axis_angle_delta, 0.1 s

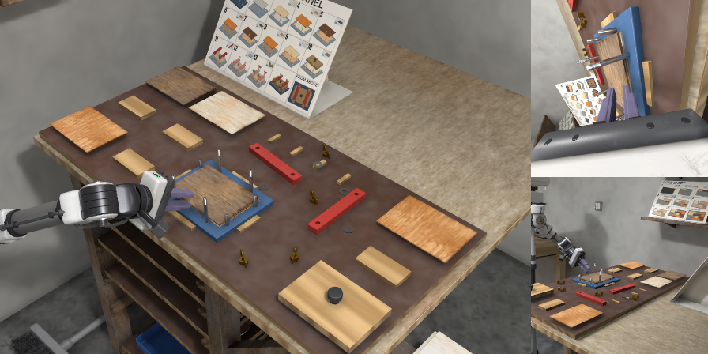R 673 -189 941, 79 -35 -50, -46 20 -87, 13. Base. Camera -219 -718 1837, 72 28 -63, 36 -93 0

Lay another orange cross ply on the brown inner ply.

position: 0.1 0.0 0.3
base: 0.0 0.0 0.0
